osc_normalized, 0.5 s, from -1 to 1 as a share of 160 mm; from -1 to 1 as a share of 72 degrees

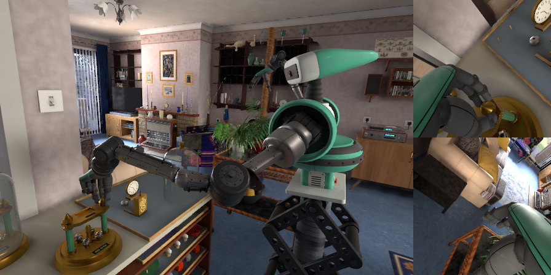R 380 -426 1323, -1 -1 -100, 100 -1 -1, 96, tips 15 -12 123, 21 106 124, 4 106 125, -13 107 122, -28 104 102. L 553 548 961, 0 1 -100, -98 19 0, 18, tips 20 -30 124, 25 -63 125, 6 -63 125, -9 -40 58, -22 -40 52. Base. Camera -65 957 1332, 49 -84 -22, -86 -51 4

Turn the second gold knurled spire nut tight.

[0.000, 0.000, 0.000, 0.000, 0.000, 0.000, -1.00, 0.000, 0.000, 0.000, 0.000, 0.000, 0.000, 0.000, 0.000, 0.000, 0.000, 0.000, 0.000, 0.000, 0.000, 0.000, -0.001, -0.002, -0.007, -0.005, 0.000, 0.637, 0.99, -0.022, -0.103, -0.031, -0.013, 0.044, -0.014, 0.001, 0.051, -0.022, -0.006, -0.001, 0.028, 0.001, 0.004, 0.025, 0.000, 0.000, 0.000]
